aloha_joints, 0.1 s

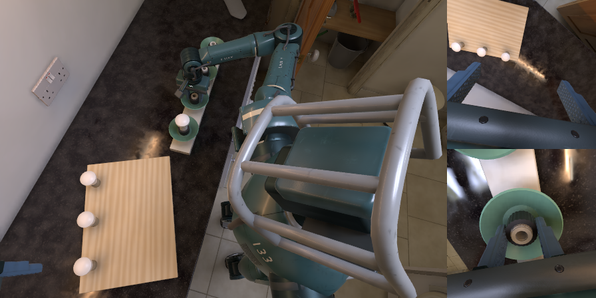R joints 95 118 -108 121 -101 80 -64, 214 -515 84, -1 -3 -100, 93 -38 0, 40. L joints 152 5 -135 51 -24 110 -148, 447 102 546, 0 0 -100, 0 100 0, 110. Torso joints 492. Base. Camera 227 49 903, -11 -38 -92, -99 12 7
[2.653, 0.081, -2.352, 0.882, -0.421, 1.920, -2.586, 1.00, 1.659, 2.063, -1.887, 2.115, -1.757, 1.404, -1.109, 0.36, 0.492, 0.000, 0.000, 0.000]

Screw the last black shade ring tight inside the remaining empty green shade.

[2.653, 0.082, -2.352, 0.885, -0.421, 1.918, -2.585, 1.00, 1.702, 2.076, -1.916, 2.116, -1.771, 1.414, -0.623, 0.33, 0.492, 0.000, 0.000, 0.000]
